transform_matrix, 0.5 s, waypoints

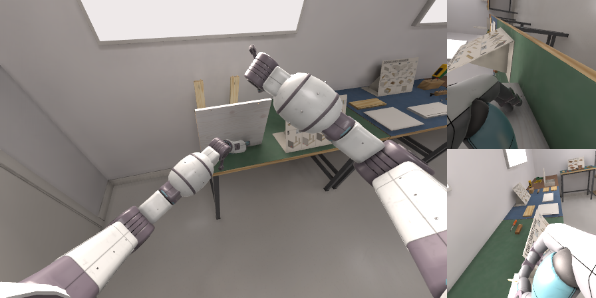R 840 -165 1195, 65 18 -74, 26 -97 -1, 0, tips 24 49 133, 27 67 137, 8 54 84. L 812 -35 852, 74 18 -65, -23 97 0, 119, tips 22 14 151, 33 -130 154, 8 -131 154. Base. Head 2 46. Camera 125 3 1537, 70 3 -72, 4 -100 0
right matrix: 0.714 0.257 0.651 0.840 0.186 -0.966 0.177 -0.165 0.675 -0.005 -0.738 1.195; gripper: 0.000; thumb: 0.024 0.049 0.133; index: 0.027 0.067 0.137; middle: 0.008 0.054 0.084
left matrix: -0.628 -0.234 0.742 0.812 -0.150 0.972 0.179 -0.035 -0.764 0.001 -0.646 0.852; gripper: 0.119; thumb: 0.022 0.014 0.151; index: 0.033 -0.130 0.154; middle: 0.008 -0.131 0.154
base: 0.000 0.000 0.000
head: 0.036 0.802

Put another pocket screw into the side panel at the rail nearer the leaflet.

right matrix: 0.713 0.261 0.650 0.841 0.190 -0.965 0.178 -0.165 0.674 -0.004 -0.738 1.195; thumb: 0.024 0.052 0.131; index: 0.028 0.064 0.135
left matrix: -0.629 -0.222 0.745 0.837 -0.146 0.975 0.167 -0.027 -0.763 -0.004 -0.646 0.852; thumb: 0.019 0.009 0.152; index: 0.033 -0.129 0.154; middle: 0.008 -0.129 0.154
